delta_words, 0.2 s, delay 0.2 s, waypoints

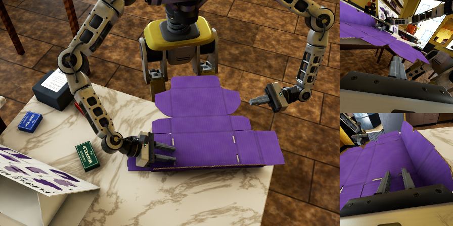R 22 970 561, 91 41 4, 5 -1 -100, 30. L 342 983 808, -97 0 -24, -24 -19 95, 0. Base. Camera 987, 1 80 61, 100 -2 0

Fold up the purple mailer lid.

R right 1 down 13 away 3 tipleft 1 L left 8 down 20 away 38 tipnear 10 cw 10 tipright 1 open 1 B500500500
